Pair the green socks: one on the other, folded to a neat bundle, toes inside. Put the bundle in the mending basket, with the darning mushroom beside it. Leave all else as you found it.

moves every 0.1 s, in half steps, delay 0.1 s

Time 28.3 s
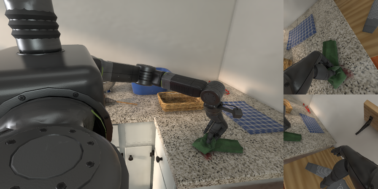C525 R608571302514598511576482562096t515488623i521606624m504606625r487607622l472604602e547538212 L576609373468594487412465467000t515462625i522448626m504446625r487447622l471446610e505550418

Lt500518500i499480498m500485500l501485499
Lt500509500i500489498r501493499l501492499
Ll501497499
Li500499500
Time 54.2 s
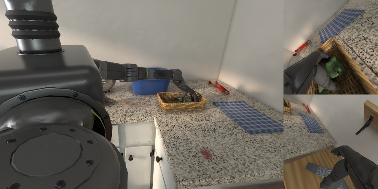C525 R608571302513598511576483562096t515488623i521606624m504606625r487607622l472604602e547538212 L579613468500600500401500488086t515504624i521403625m504403625r487402622l473404606e485553435

hold
L498496498
hold
hold
hold
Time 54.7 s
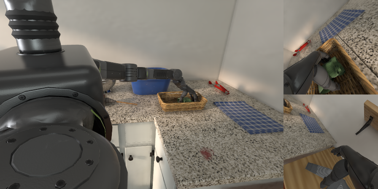C525 R608571302513598511576483562096t515488623i521606624m504606625r487607622l472604602e547538212 L579613467500600500401500488086t515504624i521403625m504403625r487402622l473404606e484553436

L496476499500502500500
L491450498500504500500e485476516
L485418499500506500500e477460526
L479402496500510500500t500502500i500498500m500498500r500498500l499497499e471456527
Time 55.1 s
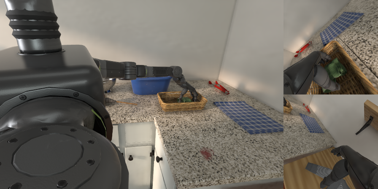C525 R608571302513598511576483562096t515488623i521606624m504606625r487607622l472604602e547538212 L577602467500600501400500491086t515504624i521403625m504403625r487402622l473404606e481549439

L464400496500512500500i500497500m500497500
L445414494498512500500r500498500l499497499
L423442492498512500500
L404464492498514500500
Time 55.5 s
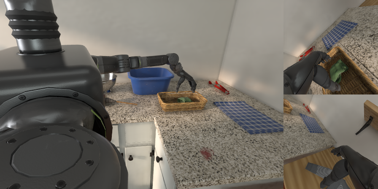C525 R608571302513598511576483562096t515488623i521606624m504606625r487607622l472604602e547538212 L565587466500600501400500500091t515506624i521400625m504400625r487400622l472401605e469543445

L392484491500514500500
L385494488498514500500
L385500488498514500500
L385500488498514500500e389478506
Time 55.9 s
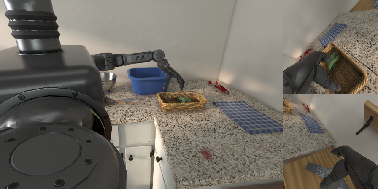C525 R608571302513598511576483562096t515488623i521606624m504606625r487607622l472604602e547538212 L545585464500600501400500508091t515506624i521400625m504400625r487400622l472401605e446541450

L387500488498514500500e391470499
L387498488498514500500
L385500488498514502500
L387498490500512500500
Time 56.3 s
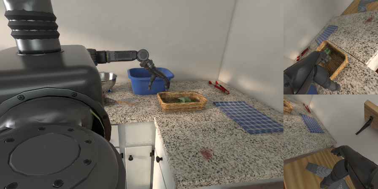C525 R608571302513598511576483562096t515488623i521606624m504606625r487607622l472604602e547538212 L522586462500600500402500518091t515506624i521400625m504400625r487400622l472401605e424535449

L387500488500512500500
L385500488498514500500
L387498488498514500500
L387498490498514502500
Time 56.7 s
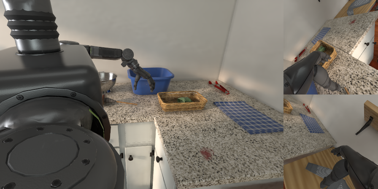C525 R608571302514598511576483562096t515488623i521606624m504606625r487607622l472604602e547538212 L499586460501600500404501527091t515506624i521400625m504400625r487400622l472401605e406524442

L389500490500514502500e426464453
L387500490500514500500e429468448
L387498488498512500500
L387500490498512502500
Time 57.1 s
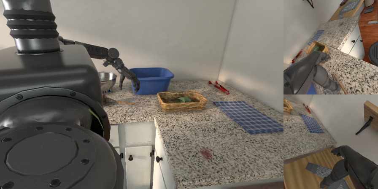C525 R608571302514598511576483562096t515488623i521606624m504606625r487607622l472604602e547538212 L476586458501600501407500536091t515506624i521400625m504400625r487400622l472401605e391517431

L389498490498514502500
L389500490500514500500
L389498490500514500500
L389498490498512502500
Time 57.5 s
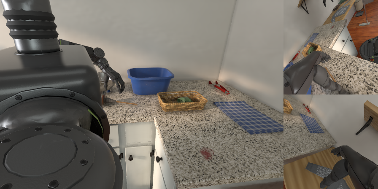C525 R608571302514598511576483562096t515488623i521606624m504606625r487607622l472604602e547538212 L453586456501600501410501544091t515506624i521400625m504400625r487400622l472401605e380514419

L389498490498512502500
L391500489500514502500
L391500489500514502500
L392500491498514502500
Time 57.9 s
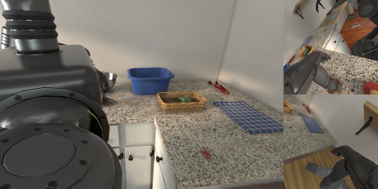C525 R607571302514598511576482562096t515488623i521606624m504606625r487607622l472604602e547538212 L430586453501600501415500553091t515506624i521400625m504400625r487400622l472401605e373513408

L390502492498518502500
L395504490500522502500
L416504492500522502500
L439504495498520502500e499496496
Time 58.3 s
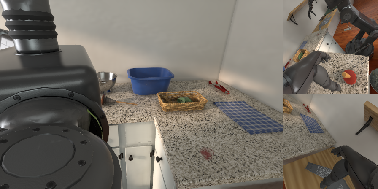C525 R607571302514598511576482562096t515488623i521606624m504606625r487607622l472604602e547538212 L408587451501600501424500565091t515506624i521400625m504400625r487400622l472401605e369515402

L467502499498512502500
hold
hold
hold
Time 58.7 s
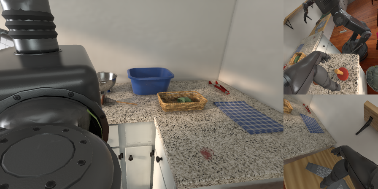C525 R608571302514598511576483562096t515488623i521606624m504606625r487607622l472604602e547538212 L405587451500600500426500568091t515506624i521400625m504400625r487400622l472401605e369514402

hold
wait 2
L506498501
hold
hold
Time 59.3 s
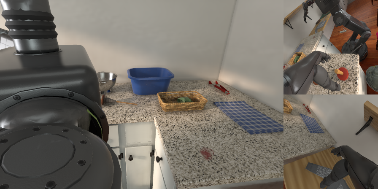C525 R607571302514598511576482562096t515488623i521606624m504606625r487607622l472604602e547538212 L405587451500600500426500568091t515506624i521400625m504400625r487400622l472401605e369514402

hold
L504530501
L507562503
L509580504
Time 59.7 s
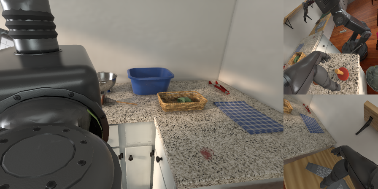C525 R607571302514598511576482562096t515488623i521606624m504606625r487607622l472604602e547538212 L405591451500600500426500568091t515506624i521400625m504400625r487400622l472401605e370517404

L507576503
L505564503
L504552499
L504546499
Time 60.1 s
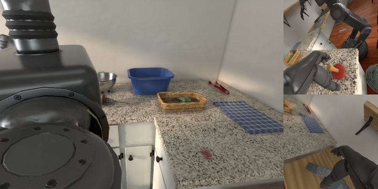C525 R607571302514598511576482562096t515488623i521606624m504606625r487607622l472604602e547538212 L406606452500600500426500568091t515506624i521400625m504400625r487400622l472401605e371523408

L502542500
L502526500
hold
hold
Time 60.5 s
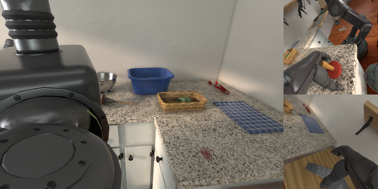C525 R607571302514598511576482562096t515488623i521606624m504606625r487607622l472604602e547538212 L406613452500600500426500568091t515506624i521400625m504400625r487400622l472401605e372526410

Lt500496500i500503500m500504500r500503500l500503501
L502498500t500491500i500509500m500509500r500508500l500507503
Lt500487500i500512500m500513500r500512500l500512503
Lt500488500i500512500m500513500r500512500l500513502
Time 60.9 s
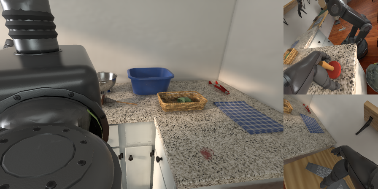C525 R607571302514598511576482562096t515488623i521606624m504606625r487607622l472604602e547538212 L406613452500600500426500568074t515498624i521408625m504409625r487408622l472410609e372526410

Lt500488500i500512500m500512500r500512500l500504500
Lt500497500i500502500m500501500r500506500l500501499
Lt500493500i500503500m500501500r500505500l500500499
Lt501489499i500505500
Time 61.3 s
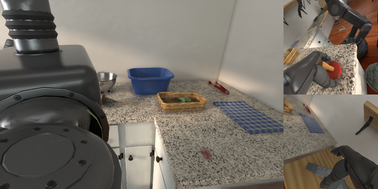C525 R607571302514598511576482562096t515488623i521606624m504606625r487607622l472604602e547538212 L406613452500600500426500568059t515489624i521415625m504416625r487419622l473417609e371526410

Lm500502500
Lt501489499i500508500m500503500r500503500l500502500
Li500510500m500504500l500502500
Ll500502500
Lt501489499
Li499510499r500501500
L502490500
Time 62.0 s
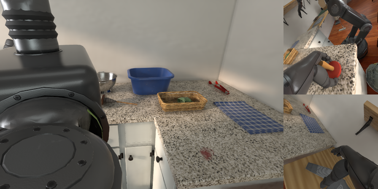C525 R607571302514598511576482562096t515488623i521606624m504606625r487607622l472604602e547538212 L406613452500600500426500568056t515488624i521416626m504418625r487422622l473420609e372526410

L502474500
L502452500
L502432500
L504420499e497458484
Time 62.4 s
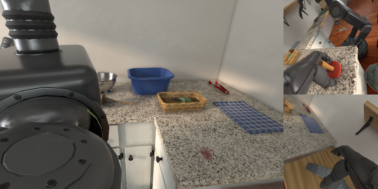C525 R607571302514598511576482562096t515488623i521606624m504606625r487607622l472604602e547538212 L406605452500600500426500568056t515488624i521416625m504418625r487423622l473420609e370522407

L503416497e496460482
L504426499e496470482
L502442500e497480486
L502464500e501484494
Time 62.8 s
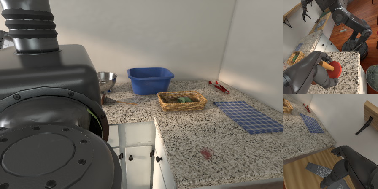C525 R608571302514598511576482562096t515488623i521606624m504606625r487607622l472604602e547538212 L406590452500600500426500568056t515488624i521416625m504418625r487423622l473420609e370516404

L502482500e499494494
hold
hold
hold
